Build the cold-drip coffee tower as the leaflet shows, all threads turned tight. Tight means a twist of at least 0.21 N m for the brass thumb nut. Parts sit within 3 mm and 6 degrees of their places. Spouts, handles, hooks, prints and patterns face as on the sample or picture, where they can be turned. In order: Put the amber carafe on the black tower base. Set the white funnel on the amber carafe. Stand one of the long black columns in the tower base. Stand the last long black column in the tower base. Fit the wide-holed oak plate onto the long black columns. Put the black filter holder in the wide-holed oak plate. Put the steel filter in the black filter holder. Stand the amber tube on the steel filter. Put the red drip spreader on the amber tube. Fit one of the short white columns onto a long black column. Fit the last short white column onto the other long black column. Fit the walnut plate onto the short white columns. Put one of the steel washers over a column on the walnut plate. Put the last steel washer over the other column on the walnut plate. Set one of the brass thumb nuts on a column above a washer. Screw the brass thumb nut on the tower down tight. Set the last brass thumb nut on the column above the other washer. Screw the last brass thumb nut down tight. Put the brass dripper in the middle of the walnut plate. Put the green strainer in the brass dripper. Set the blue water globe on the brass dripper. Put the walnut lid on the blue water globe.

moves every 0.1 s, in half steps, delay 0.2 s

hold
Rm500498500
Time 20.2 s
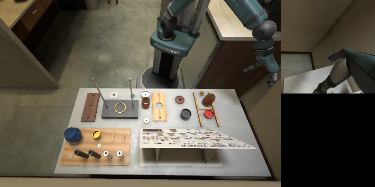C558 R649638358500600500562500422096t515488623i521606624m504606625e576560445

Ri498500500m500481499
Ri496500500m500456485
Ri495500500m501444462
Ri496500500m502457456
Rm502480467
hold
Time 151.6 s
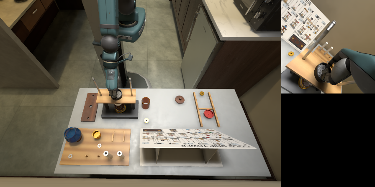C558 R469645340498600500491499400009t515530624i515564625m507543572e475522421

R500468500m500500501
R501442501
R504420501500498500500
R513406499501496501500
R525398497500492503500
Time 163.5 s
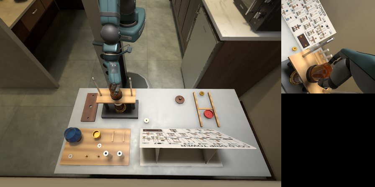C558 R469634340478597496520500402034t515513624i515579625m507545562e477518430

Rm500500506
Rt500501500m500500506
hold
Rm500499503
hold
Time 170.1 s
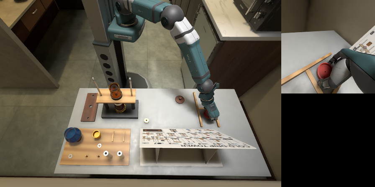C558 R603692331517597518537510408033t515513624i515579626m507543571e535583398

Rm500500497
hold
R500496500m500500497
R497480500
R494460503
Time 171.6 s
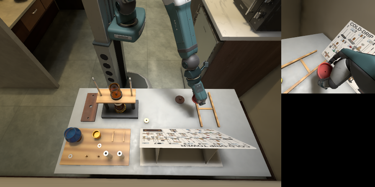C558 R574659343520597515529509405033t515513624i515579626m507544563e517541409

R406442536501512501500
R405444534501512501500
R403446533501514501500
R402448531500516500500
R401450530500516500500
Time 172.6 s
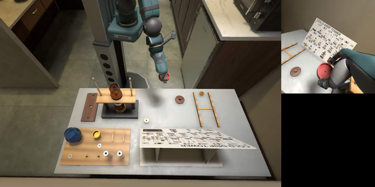C558 R527633358523597509503508400033t515513624i515579626m507544563e490516436

R392454513501526501500
R391456506501528501500
R390464490501528501500
R390474473501530501500
R394488452504528501500
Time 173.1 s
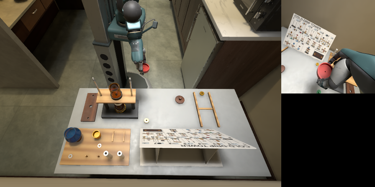C558 R498621361525597503478508403033t515513624i515579626m507544563e480512455

R399500437504526501500
R405510428501522501500
R412516427500520500500
R427516440500514500500
R448512456499510501500
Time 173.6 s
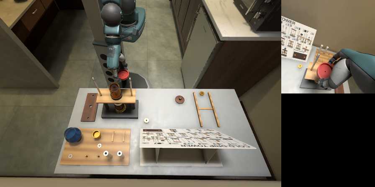C558 R477621348525597500459511409033t515513624i515579626m507544563e479513447

R469506477t500514499i502486498m500501499
hold
R496500499500500500500
hold
hold
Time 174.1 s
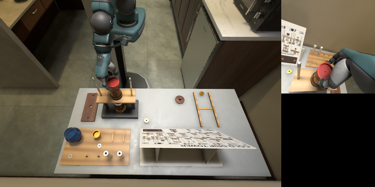C558 R469623340525597498454510412034t515513624i516579626m507545563e476515437

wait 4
R500502500
R500506500
R500508500
R500510500
R500510500
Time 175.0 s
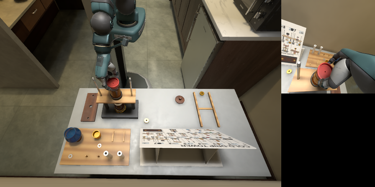C558 R468623340525597499454510412034t515513625i516579626m507545562e476515436

R500512500
R500512500
R500512500t502515498
R500510500
R500510500
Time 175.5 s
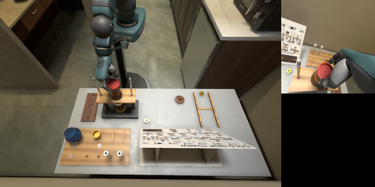C558 R469626340525597499454510412034t515513625i516579626m507545562e476516434

R500510500
R500510500
R499508501
hold
R500502500
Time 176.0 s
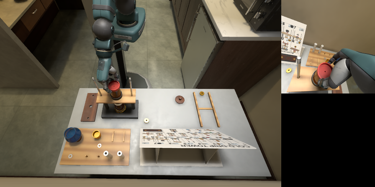C558 R469629340525597499454510412034t515513624i516579626m507545562e475517432

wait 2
Rt500507499i500493499
Rt499500500i500500501
Rt500498500i500502500
Rt500496500i500504500
Rt500492500i500508499m500499503
Rm500499506
Rt500496500i500505500
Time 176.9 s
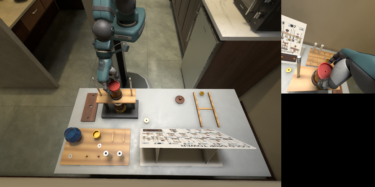C558 R468630340525597499454510412039t515510624i515582626m507545563e475517432

Ri500501500m500500506
Rt500501500m500500506
hold
Rm500499503
hold
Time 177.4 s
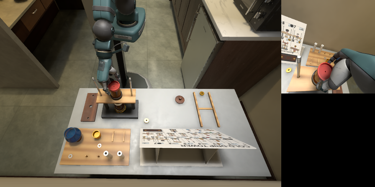C558 R468630340525597499454510412046t515505624i515588625m507544572e475517432

hold
R500480500
R499462499m499500501
R497456491
R496458476499502499500
R491458448496504499500
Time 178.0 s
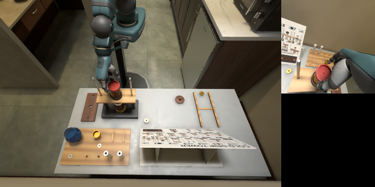C558 R468625340525597498454510412045t515506624i515588625m506543574e476516434

R488460425494504497500
R487476412494504497500
R485498408494506497500
R484524406492506497500
R485544408492506497500
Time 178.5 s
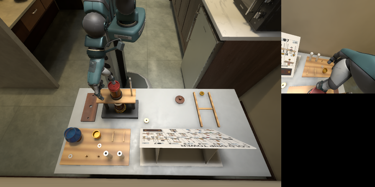C558 R466616323526596494451508413045t515506624i515588625m506543575e475518429

R487560412492506497500
R487568415490508496500
R488574419489508497500
R488576422489506497500
R490578424492504497500
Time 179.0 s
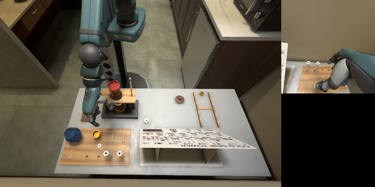C558 R462631297529595486446504416045t515506624i515588625m506543575e471534405

R491578425492504497500
R491578425493504499500
R492574429493502499500
R495560443496502499500
R495544460
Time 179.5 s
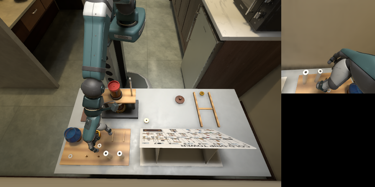C558 R461649279530593480444501417045t515506624i515588625m506543575e469551390

R497522480
R499508493
hold
hold
hold
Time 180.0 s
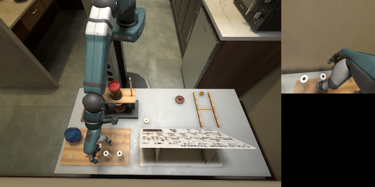C558 R460656272531593479443500418045t515506624i515588625m506543575e468563384

R500514503t500511500i500487500
R499530504
R500540503t500511500i500488500
R500540500t500509500
R500538500t500507500i500495500
R500532500t500500499m500500499
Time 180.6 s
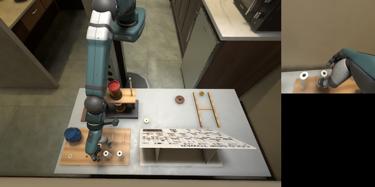C558 R460663272531593479443500418028t515516624i515575625m506543575e468566383

R499520501t501510498i501485497m501500497
Rt500503499i500496499m501500500
Rt501514497i501488497m500500498
Rt499498501i499506501m500500502
Rt499500501i499500501
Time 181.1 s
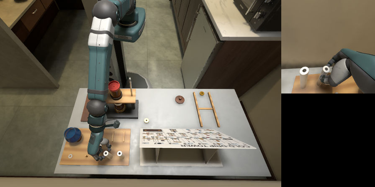C558 R460668272531593479443500418014t516525623i516565624m507543573e468570381

Rt500498501i500501501
Rt501512497i502487497m500500498
Rt502524493i503477492m500500497
Rt500499501i499502501m500501500
Rt500506499i500496499m500500501
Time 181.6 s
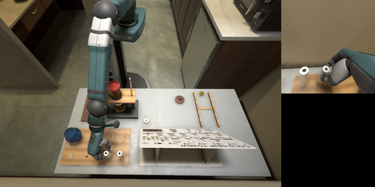C558 R460668273531593479443500418008t516529623i516562624m507543573e468570381

Rt502516495i503485495m500500498
Rt502525491i504477490
Rm500500497
Rt501518495i503483494m500500497
Rt501510497i502490497m500500497
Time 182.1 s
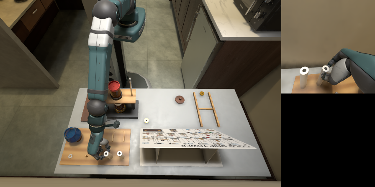C558 R460668272531593479443500418006t515531623i516561624m507543571e468570381

Rt501509498i502491498m500500497
Rm500500497
Rm500500497
Rt501512497i501489497m500500497
hold
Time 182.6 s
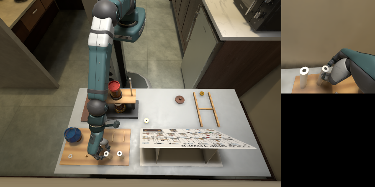C558 R460668273531593479443500418007t515531624i516562625m507544566e468570381

Rm500501498
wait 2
R500480500
R500458500
R503448503
R506450511
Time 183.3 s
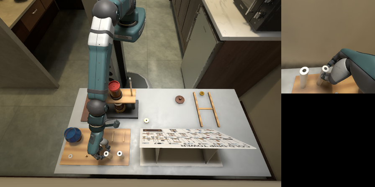C558 R460667273531593479443500418007t515531624i516562625m507545563e468569381

R511442528
R516430545500498500500i502488496
R521418561t500513496i502486495
R525416568t501516495i503483494
R528414571503496500500t501519494i503481493
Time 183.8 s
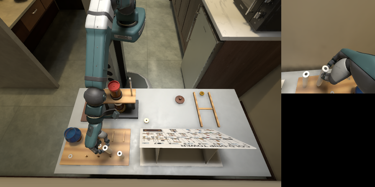C558 R462652278531593478443500418007t515531624i516562625m507545563e469555387

R528416571t502522492i504478491
R528416571500496500500t503525491i504476490
R528416571t503527489i505474488
R526416572501496499500
R527416574503496500500m500501500
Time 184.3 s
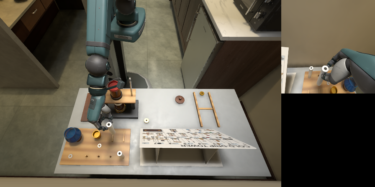C558 R468630296531593479445499416006t515532624i516561625m507544563e473533405

R529418572503496500500
R532418572501496499500
R533418571501494499500
R535416570501494501500
R537414567503492500500
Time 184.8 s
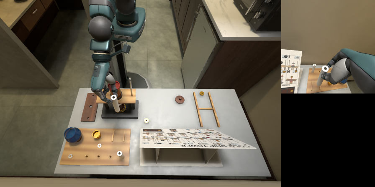C558 R474609315532593480448500415006t515532624i515561625m507545563e477518428

R540414564501492499500
R539414563501492499500
R538416558501492499500
R531432548501494499500
R524452533501496499500
